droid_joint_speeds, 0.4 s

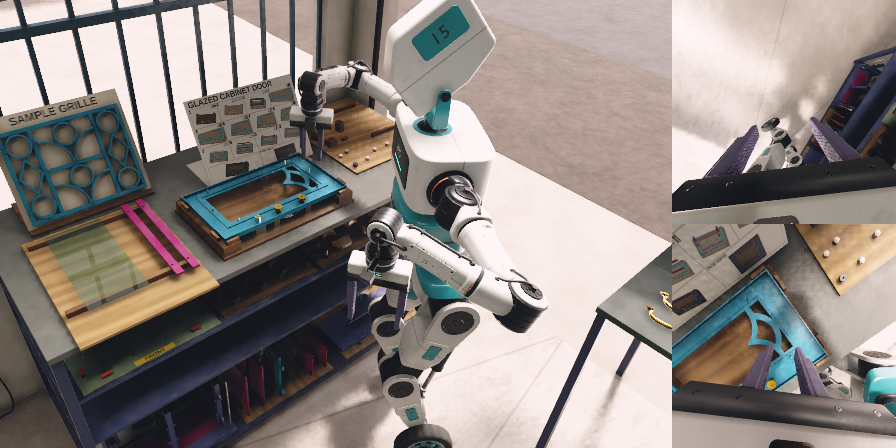R joints 87 65 -70 123 97 -110 159, 360 -298 158, -2 -9 -100, -98 18 0, 39. L joints 103 101 -80 131 103 -109 -79, 260 419 169, 0 0 -100, 94 -35 0, 95. Torso joints 370. Base. Camera 465 1295 1123, -10 -78 -61, -100 9 4

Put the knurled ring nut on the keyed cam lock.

[-0.11, 0.77, 0.09, 0.02, -0.15, -0.05, -0.68, 0.70, 0.00, 0.00, 0.00, 0.00, 0.00, 0.00, 0.00, 0.26, 0.000, 0.000, 0.000, 0.000]
